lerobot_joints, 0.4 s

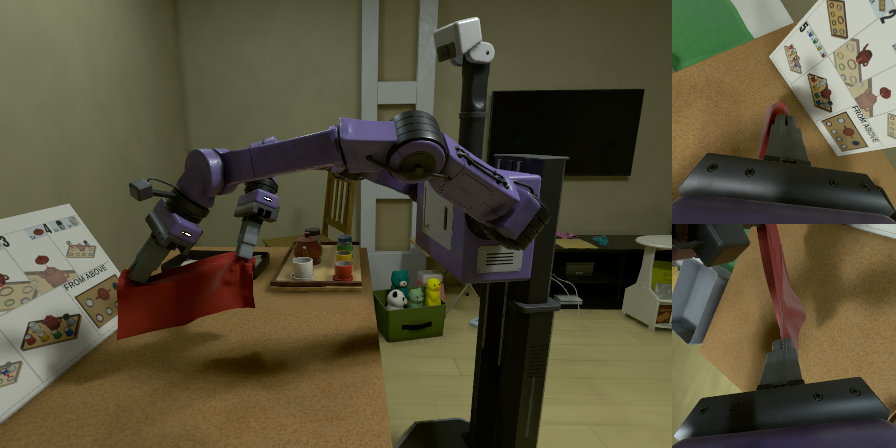R joints 111 -12 75 44 -38 -74 -135, 601 185 190, 25 42 -87, 51 -82 -25, 2. L joints 126 20 33 58 -46 -53 -104, 763 286 193, 61 11 -78, 51 -81 29, 2. Torso joints 677. Base. Camera 505 924 410, -12 -97 -22, -99 12 -1
{"right_j1.pos": 111.3, "right_j2.pos": -12.2, "right_j3.pos": 74.8, "right_j4.pos": 44.1, "right_j5.pos": -38.3, "right_j6.pos": -73.8, "right_j7.pos": -134.5, "right_grip.pos": 2, "left_j1.pos": 126.2, "left_j2.pos": 20.2, "left_j3.pos": 33.0, "left_j4.pos": 58.0, "left_j5.pos": -45.5, "left_j6.pos": -53.1, "left_j7.pos": -103.5, "left_grip.pos": 2, "t1.pos": 676.5, "forward.pos": 0.0, "left.pos": 0.0, "turn_left.pos": 0.0}

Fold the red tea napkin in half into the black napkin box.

{"right_j1.pos": 109.8, "right_j2.pos": -19.8, "right_j3.pos": 72.0, "right_j4.pos": 32.6, "right_j5.pos": -40.6, "right_j6.pos": -69.0, "right_j7.pos": -130.0, "right_grip.pos": 3, "left_j1.pos": 119.3, "left_j2.pos": 20.3, "left_j3.pos": 37.8, "left_j4.pos": 48.8, "left_j5.pos": -47.0, "left_j6.pos": -45.5, "left_j7.pos": -116.1, "left_grip.pos": 3, "t1.pos": 676.5, "forward.pos": 0.0, "left.pos": 0.0, "turn_left.pos": 0.0}
